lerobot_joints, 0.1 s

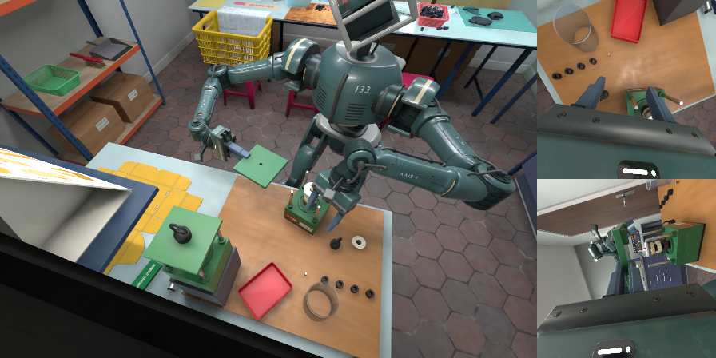R joints 69 57 -74 92 -11 58 -2, 478 -121 248, -4 100 -1, 0 -1 -100, 9. L joints 97 46 -82 110 81 -87 -130, 498 161 217, 37 -8 -92, -24 -97 -1, 72. Torso joints 346. Base. Camera 823 243 816, -46 -37 -81, -61 79 -1
{"right_j1.pos": 69.4, "right_j2.pos": 57.0, "right_j3.pos": -74.5, "right_j4.pos": 92.1, "right_j5.pos": -10.6, "right_j6.pos": 58.5, "right_j7.pos": -1.7, "right_grip.pos": 8, "left_j1.pos": 96.6, "left_j2.pos": 45.7, "left_j3.pos": -81.6, "left_j4.pos": 109.6, "left_j5.pos": 81.2, "left_j6.pos": -86.8, "left_j7.pos": -130.1, "left_grip.pos": 65, "t1.pos": 345.9, "forward.pos": 0.0, "left.pos": 0.0, "turn_left.pos": 0.0}

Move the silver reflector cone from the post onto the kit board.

{"right_j1.pos": 69.4, "right_j2.pos": 57.0, "right_j3.pos": -74.4, "right_j4.pos": 92.1, "right_j5.pos": -10.4, "right_j6.pos": 58.5, "right_j7.pos": -1.8, "right_grip.pos": 0, "left_j1.pos": 98.7, "left_j2.pos": 43.3, "left_j3.pos": -79.4, "left_j4.pos": 116.6, "left_j5.pos": 83.7, "left_j6.pos": -89.7, "left_j7.pos": -123.4, "left_grip.pos": 65, "t1.pos": 345.9, "forward.pos": -0.1, "left.pos": 0.1, "turn_left.pos": 0.0}
